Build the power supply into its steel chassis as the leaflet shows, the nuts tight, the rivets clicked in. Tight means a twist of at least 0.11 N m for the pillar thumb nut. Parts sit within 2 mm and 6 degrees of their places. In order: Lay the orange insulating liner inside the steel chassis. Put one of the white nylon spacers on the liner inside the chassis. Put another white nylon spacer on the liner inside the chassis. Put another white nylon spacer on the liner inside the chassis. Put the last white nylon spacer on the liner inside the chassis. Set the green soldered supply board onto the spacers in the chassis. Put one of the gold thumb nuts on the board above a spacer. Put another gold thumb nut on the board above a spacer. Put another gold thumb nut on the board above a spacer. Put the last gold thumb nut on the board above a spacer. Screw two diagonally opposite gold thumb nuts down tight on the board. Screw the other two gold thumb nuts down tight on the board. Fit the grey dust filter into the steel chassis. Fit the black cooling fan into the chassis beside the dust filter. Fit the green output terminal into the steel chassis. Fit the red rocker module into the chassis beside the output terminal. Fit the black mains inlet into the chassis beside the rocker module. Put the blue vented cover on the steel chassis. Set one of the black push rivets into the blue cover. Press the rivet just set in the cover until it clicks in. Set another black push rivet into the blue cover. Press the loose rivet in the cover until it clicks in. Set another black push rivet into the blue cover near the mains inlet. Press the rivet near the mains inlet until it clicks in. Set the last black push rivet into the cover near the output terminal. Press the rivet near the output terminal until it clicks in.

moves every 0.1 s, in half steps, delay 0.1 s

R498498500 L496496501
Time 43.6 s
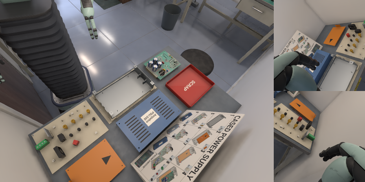C561 R371629344500600500534500406081t513490603i518589604m503590605e321621414 L464600381500600501466500594081t513510603i518411604m503411605e472601459

B501502501
B505509505
B510518510
R506498501 B515526516
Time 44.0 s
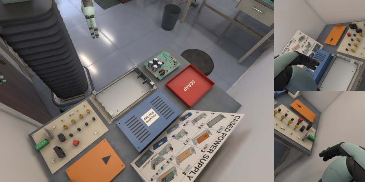C561 R374629344500600500535500406081t513490603i518589604m503590605e323621414 L466599382501600501465500594081t513510603i518411604m503411605e474601460

R512498500 B520534520
B524541524
B526547527
B528551530
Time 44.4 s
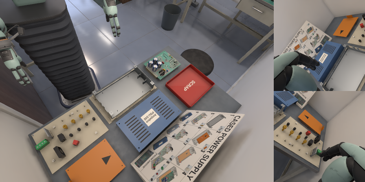C561 R400629342500600500542500409081t513490603i518589604m503590605e342621409 L489600386500600501459500591081t513510603i518411604m503411605e489601464

B531555532
B532557534
B532559534
B532558534
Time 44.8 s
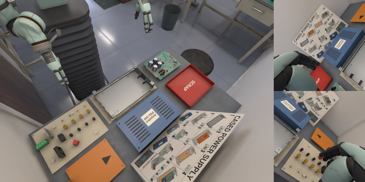C561 R438629342500600500550500414081t513490603i518589604m503590605e372621403 L523600395500600501450500587081t513510603i518411604m503411605e514601472

B531556533
B529553531
B527548528
B524542524
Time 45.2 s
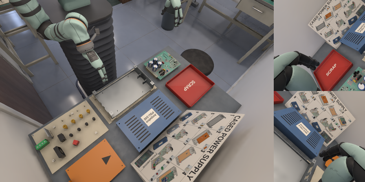C561 R480629348499600500560500420081t513490603i518589604m503590605e411621401 L558600410500600501441499581081t513510603i518411604m503411605e544600487

B520536521
L492494500 B516528517
B512520512
B507511506
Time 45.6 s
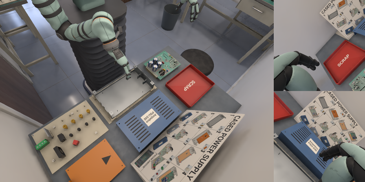C561 R499629352499600500564500423081t513490603i518589604m503590605e426621401 L574600418500600500437499578081t513510603i518411604m503411605e554600493

hold
hold
hold
hold
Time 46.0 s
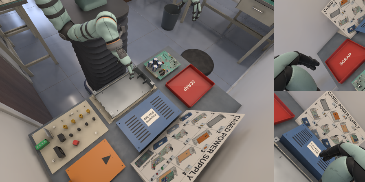C561 R500629352500600500564500423081t513490603i518589604m503590605e429621401 L574600418500600501436500577081t513510603i518411604m503411605e557600494

hold
hold
R500504500e490508482 L500504500e518480521
R496518499e477524458 L496516499e541460543
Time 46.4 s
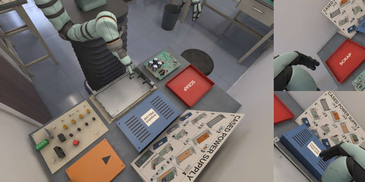C561 R501630352500600500564500423081t513490603i518589604m503590605e430621401 L575600418500600501436500577081t513510603i518411604m503411605e557601495

R494534499e474538444 L494532499e547458550
R494546499e474544440 L496544499e541466543
R498548498e476542442 L498546498e533474534
R500544500e482538451 L498542500e525484523
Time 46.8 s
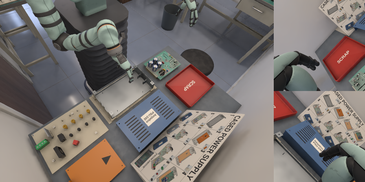C561 R500639352499600500564500423081t513490603i518589604m503590605e423628390 L575609418500600501436499577081t513510603i518411604m503411605e566593504

R498538500e487536456 L498538500e522490516
R496536501e489534453 L498536500e521488512
R496536501e491534457 L496534501e520484510
R496532499e499538476 L496530501e520480508
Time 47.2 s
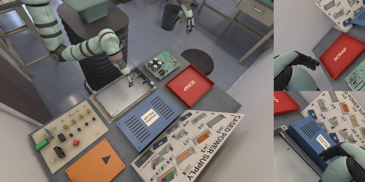C561 R500649352499600500564500423081t513490603i518589604m503590605e420636379 L575619418500600501436499577081t513510603i518411604m503411605e571590508

R498520498e509540494 L496520501e520472506
R498504500e509524502 L496504501e513466504
Le506474501
hold
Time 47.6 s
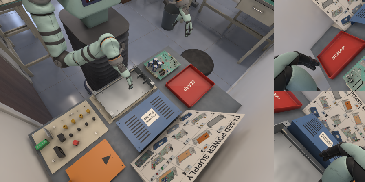C561 R501652352500600500564500423081t513490603i518589604m503590605e421644377 L575623418500600501436499577081t513510603i518411604m503411605e575583509

hold
hold
Re496496491
Re488482451
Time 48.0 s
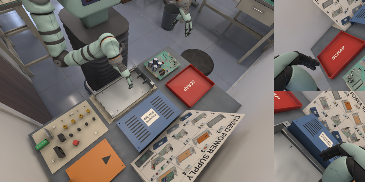C561 R500652352500600500564500423081t513490603i518589604m503590605e420644377 L575623418500600501436499577081t513510603i518411604m503411605e575583509

Re480466412
Re481450396
Re489438394
Re496428399
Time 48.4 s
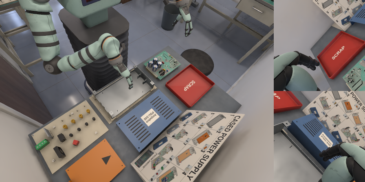C561 R500653352500600499564500423081t513490603i518589604m503590605e416633355 L575623418500600501436499577081t513510603i518411604m503411605e575583509

Re505420405
Re513410412
R498490500t500502501i500498501m500497500e519410425 L493498497498504500500t500498501i500502501m500503500
R498458500t500508501i500492501m500492500e520430449 L469498476490516510500t500495501i500503501m500502500
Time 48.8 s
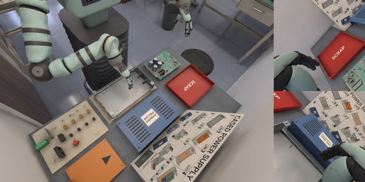C561 R500652352500600499564500423081t513490603i518589604m503589605e419615336 L575623418500600500437500578081t513510603i518411604m503411605e575583509

R498426500t500511501i500489501m500488500e520452469 L442498455481530518500t500481504i500512503m500507501
R498410500t500512500i500488500m500488500 L432496444476536523500t500497501i500502501m500501500
R498410500t500512500i500489500m500488500 L429498441477536525500t500502500m500501500
R498410500t500512500i500489500m500488500 L429498441476536523500
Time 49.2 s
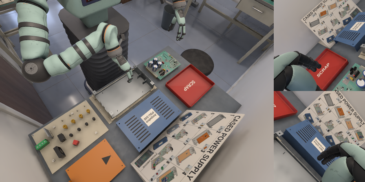C561 R500637352500600500564500423062t513502604i518576605m503577605e422607331 L563623408484598489455503589072t513500606i518417606m503415606e575590506

R491412498t500506500i500497500m500498500 L429500441474538524500t500505499e488568462
R466428482504508501500t501519498i500488499m500494499 L433504442475538526500e483572458
R438448468510516500500t500503500i500497500m500496500 L436512446477536525500
R418470457512520500500t500511499i500492499m500494499 L449528459483526518500
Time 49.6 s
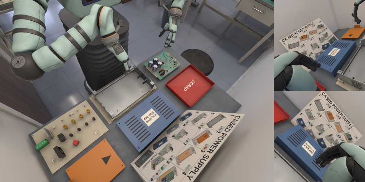C561 R494619348500600503559503420036t513518604i518564605m503568605e419592325 L546625393459589479483515597080t513507604i518416606m503414605e572607495

R406490450514522499500t499495500i500501500m500498500 L469544476491512508500
R401498446514522499500t500496500e371482518 L484556491496504503500
R402500448515522501500e375478529 L494558499
R404500450515524501500e379466539 L498552502
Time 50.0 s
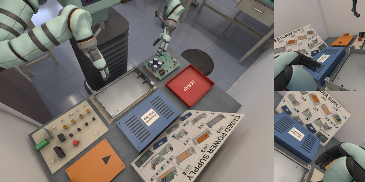C561 R473618337503599514545512412038t513514604i518565605m504566605e391586328 L541636390454586478488518598080t513507604i518416606m503414605e566616494

R406500448512524500500i500501500e386454550 L500544502
R406500448513522502500e393440556 L500526502
R404498448515522501500e406424562
R404498450512524500500e422426567
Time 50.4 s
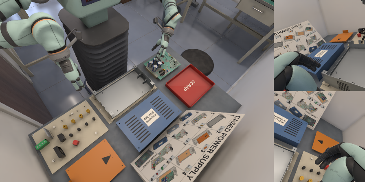C561 R454618327506597523531520407040t513513604i518565605m504566605e372577337 L541643390454586478488519598080t513507604i518416606m503414605e563619495

R409498451512522500500e437466562 Le498494498
R406496450513522502500e446516556 Le500494500
R402502450515524501500
R402500448513524502500
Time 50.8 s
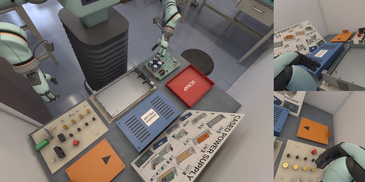C561 R432618315512594533514531406040t513513604i518566605m504566605e355572354 L541643390455586478488519598080t513507604i518416606m503414605e563619495

R404500450513524502500
R414500458513522502500
R428500466511516502500
R458500482504510501500
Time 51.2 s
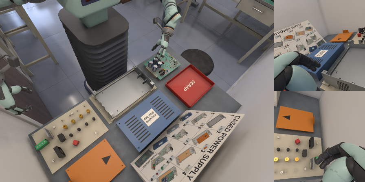C561 R415618306517591539501539408040t513513604i518566605m504566605e351576359 L541643390455586478488518598080t513507604i518416606m503414605e563619495

hold
hold
hold
R500498502
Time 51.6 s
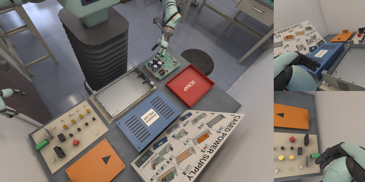C561 R411618304518590539498540408040t513513604i518566605m504566605e350577360 L541643390455586478488518598080t513507604i518416606m503414605e563619495

hold
L499496504
L499494504
hold
hold
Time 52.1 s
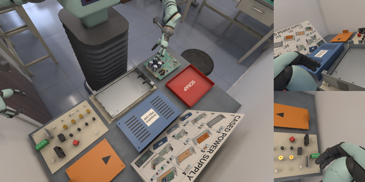C561 R411618304518590539498540408040t513513604i518566605m504566605e350577360 L541642390455586478488518598080t513507604i518416606m503414605e564619495

hold
R521496465491516498500t500506500i500495500m500495500e517496474 L500498502e502500500
R545496428483530495500t500510500i500490500m500490500e535482450 Le496506501
R554496414480534494500t500510499i500494500m500498500e543470442 Le496506501
R556496411478536494500t499500500i500499500m500499500e548476443 Le500500500
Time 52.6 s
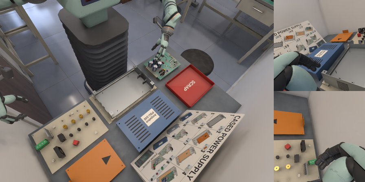C561 R416618296523592531488535407032t513517604i518561605m504562605e354575355 L541642390455586478488518598080t513507604i518416606m503414605e563619495

R554496412476536495500t500502500i500497500m500497500e552500445 Le502498502
R552494414476536493500t501509498i500492498m500495499e558534445
R552494414476536493500t503526491i499482494m500490497
R554496414476536495500t500501500i500499500m500498500
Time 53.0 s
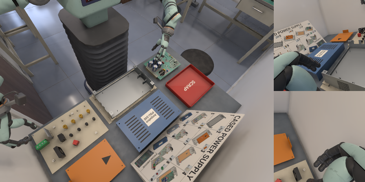C561 R429618273533594507461520410017t513525603i518554604m504557604e369578339 L541642390455586478488518598080t513507604i518416606m503414605e563619495

R556498415476536495500t500504499i500497500m500498500
R558498415476536495500t498487504i501509503m500503502
R558496415476536495500t499492503
R557500417476536495500
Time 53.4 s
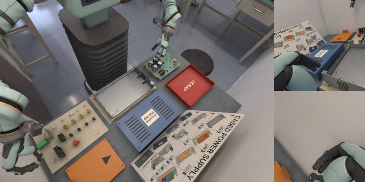C561 R441618252535592483439508421012t513529603i518552604m503555605e390588329 L541642390455586478488518598080t513507604i518416606m503414605e563619495

R549516429478532494500
R540532445481526496500t500499500
R522550469487514498500
R510562488
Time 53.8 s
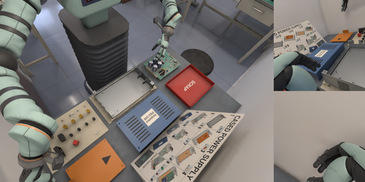C561 R450622238533588465425502434020t513523605i518556605m503556605e405591326 L541642390455586478488518598080t513507604i518416606m503414605e563619495

R502568500
R498570502
R498568502
R501568504
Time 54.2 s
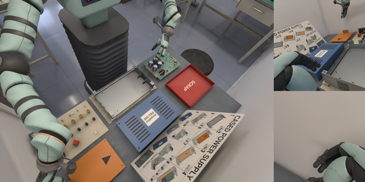C561 R451639236532587462423501436020t513523604i518556605m503556605e411599327 L541642390455586478488518598080t513507604i518416606m503414605e563619495

R501568504
R498566502
R498560502
R498552502
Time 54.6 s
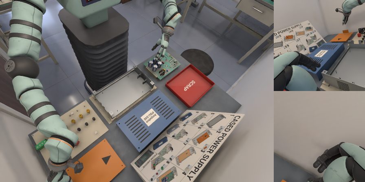C561 R452655236532587462423500436020t513523604i518556605m503556605e416603329 L541642390455586478488518598080t513507604i518416606m503414605e563619495

R498528502
R499506504
R499498504500502500500
hold
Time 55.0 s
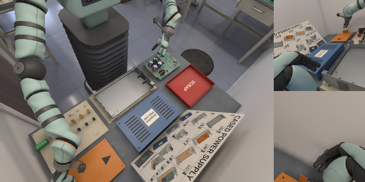C561 R451661236532587462423500436020t513523604i518556605m503556605e418605330 L541642390455586478488518598080t513507604i518416606m503414605e563619495

hold
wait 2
R499494504
R499492504
hold
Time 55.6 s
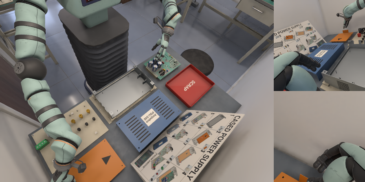C561 R451661236532587462423500436020t513523604i518556605m503556605e418605330 L541642390455586478488518598080t513507604i518416606m503414605e563619495

hold
R498516502
R498536502498498500500
R498538500
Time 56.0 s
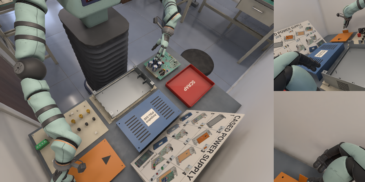C561 R451664236532587462423500436020t513523604i518556605m503556605e420606330 L541642390455586478488518598080t513507604i518416606m503414605e563619495

R498532502
R498516502
hold
hold
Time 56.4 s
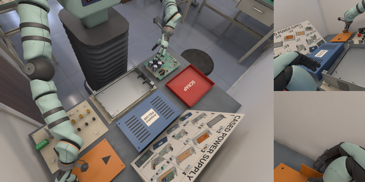C561 R451670236532587461424500436020t513523604i518556605m503556605e425606331 L541642390455586478488518598080t513507604i518416606m503414605e563619495

hold
R499496504t500505500i500496500m500495500
hold
Rm500495500
Rt500504500i500496500m500495500
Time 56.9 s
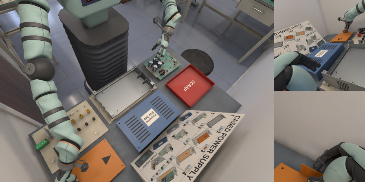C561 R451670236532587461423500436014t513526604i518553605m503553605e425606331 L541642390455586478488518598080t513507604i518416606m503414605e563619495

Rt500504500i500496500m500495500
Rt500504500i500496500m500495500
Rt500504500i500496500m500495500
Rt500504500i500496500m500495500
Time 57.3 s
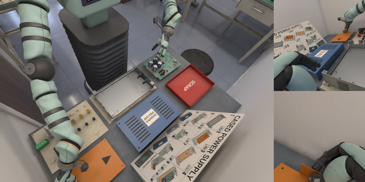C561 R451670236532587461423500436005t513531604i518549605m503547605e425606331 L541642390455586478488518598080t513507604i518416606m503414605e563619495

Rt500504500i500496500m500496500
Ri500495500m500499500
Rt500507497i499496498m500497498
Rt502522489i498487493m501491495
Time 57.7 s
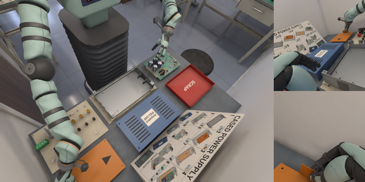C561 R451670236532587461423500436000t513533605i518544606m503544606e425606331 L541642390455586478488518598080t513507604i518416606m503414605e563619495

Rt505534478i498480487m501486492
Rt506537475i499477486m501485491
hold
Rt506535476
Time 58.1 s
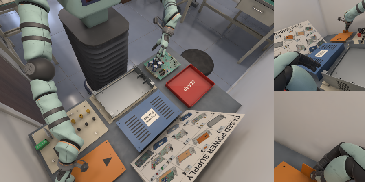C561 R451670236532587461423500436000t513536604i516543604m504543605e425606331 L541642390455586478488518598080t513507604i518416606m503414605e563619495

hold
hold
hold
hold
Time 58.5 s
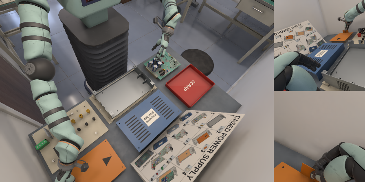C561 R451670236532587461423500436000t513536603i517543604m503543605e425606331 L541642390455586478488518598080t513507604i518416606m503414605e563619495

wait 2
R498480502
R498450502e461488489
R499430504
R499426506
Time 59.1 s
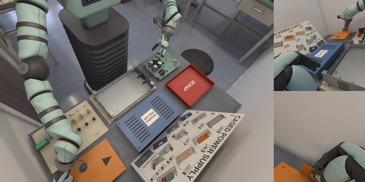C561 R451663236532587461423499436000t513536603i517543604m503543605e420605330 L541642390455586478488518598080t513507604i518416606m503414605e563619495

R504432522
R514442548
R519460574
R525480593e455518517
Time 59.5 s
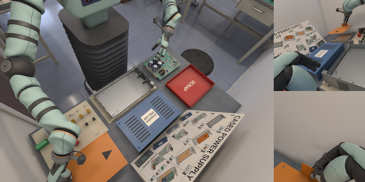C561 R454649245532586461423499436000t513536603i517543604m503543605e406605331 L541642390455586478488518598080t513507604i518416606m503414605e563619495

R527494601e463524520
R529500604t505534477i498478487
R532500606e493556538
R531500604e512580557
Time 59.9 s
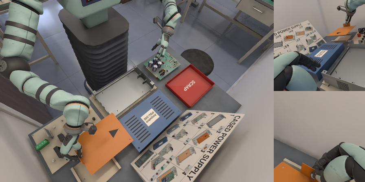C561 R460649268532586461424499435000t513536603i518543604m503543605e400613337 L541642390455586478488518598080t513507604i518416606m503414605e563619495

R529500604e526592570
R529500604e539592582
R529500604e550588594
R527500605e557578603
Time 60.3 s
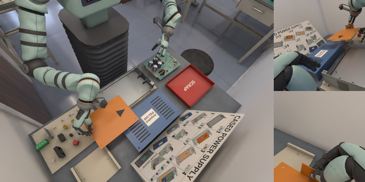C561 R466648287532586461424500435000t513536603i518543604m503543605e404628349 L541642390455586478488518598080t513507604i518416606m503414605e563619495

R527502605e561566608
R529502604e559550609
R529500604
R529500604
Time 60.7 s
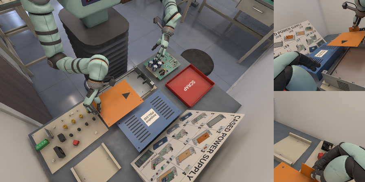C561 R472649310532586461424500436000t513536603i518543604m503543605e416642372 L541642390455586478488518598080t513507604i518416606m503414605e563619495

R527508594
R522520579e509510553
R515534556e494506532
R508546529e484504513
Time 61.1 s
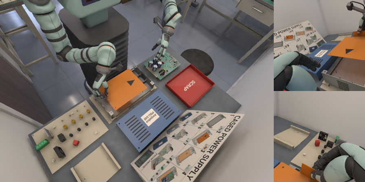C561 R478653330532586461423499436000t513536603i518543604m503543605e420646389 L541642390455586478488519598080t513507604i518416606m503414605e563619495

R500550510e480502500
R496550503e478500494
R498536500
R498514500
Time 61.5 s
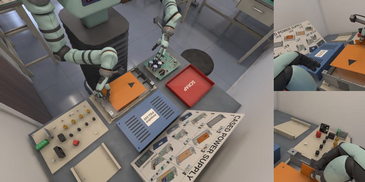C561 R479663331532587461423499436000t513536603i518543604m503543605e417646389 L541642390455586478488518598080t513507604i518416606m503414605e563619495

Rt504534477m501485490
hold
hold
hold
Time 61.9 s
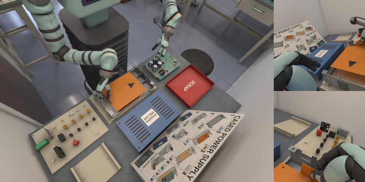C561 R479664331532587461423499436000t513536603i518543604m504543605e416646389 L541642390455586478488519598080t513507604i518416606m503414605e563619495

hold
R498498498
hold
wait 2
R498502500
